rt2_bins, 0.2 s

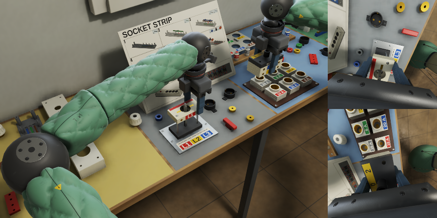R 768 -338 158, 0 0 -100, -100 -9 0, 56. L 774 -68 98, 0 0 -100, -100 -9 0, 56. Camera 148 323 747, 68 -31 -67, -46 -89 -5

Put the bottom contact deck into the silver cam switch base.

0 128 128 128 128 128 128 149 128 128 116 128 128 128 149
